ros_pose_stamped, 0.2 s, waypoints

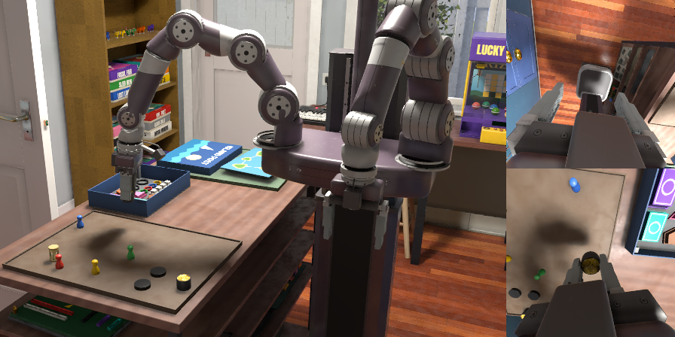R 211 -573 119, 3 -9 -100, -95 -30 -1, 33. L 400 104 213, 0 0 -100, 0 -100 0, 94. Base. Camera 1451 322 738, -87 -36 -34, -39 92 2
right_pose: {position: {x: 0.2112, y: -0.5727, z: 0.1195}, orientation: {x: 0.805, y: -0.592, z: 0.041, w: 0.026}}
right_gripper: {position: 0.0327}
left_pose: {position: {x: 0.4003, y: 0.1044, z: 0.2132}, orientation: {x: -1.000, y: 0.000, z: 0.001, w: 0.000}}
left_gripper: {position: 0.0940}
base: {forward: 0.0000, left: 0.0000, turn_left: 0.000}

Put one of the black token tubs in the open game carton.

right_pose: {position: {x: 0.1606, y: -0.6044, z: 0.1183}, orientation: {x: 0.794, y: -0.605, z: 0.039, w: 0.033}}
right_gripper: {position: 0.0268}
left_pose: {position: {x: 0.4003, y: 0.1041, z: 0.2133}, orientation: {x: -1.000, y: 0.000, z: 0.001, w: 0.000}}
